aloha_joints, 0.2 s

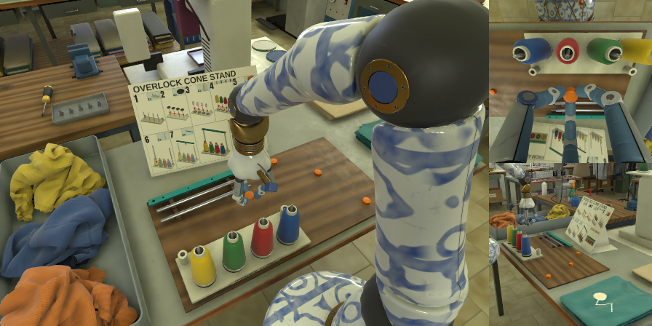R joints -31 12 -27 120 7 49 -59, 424 42 189, 0 -1 -100, 51 86 0, 18, tips 0 -17 146, 15 8 146, -15 8 146. Torso joints 541. Base. Camera 28 261 732, 63 -33 -70, -47 -88 -1
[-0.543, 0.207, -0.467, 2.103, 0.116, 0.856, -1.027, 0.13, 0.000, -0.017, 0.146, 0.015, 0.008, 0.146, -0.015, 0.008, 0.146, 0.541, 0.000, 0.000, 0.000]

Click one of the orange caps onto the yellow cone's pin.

[-0.646, 0.162, -0.417, 2.107, 0.085, 0.893, -0.856, 0.03, 0.000, -0.011, 0.143, 0.007, 0.004, 0.142, -0.006, 0.004, 0.142, 0.541, 0.000, 0.000, 0.000]
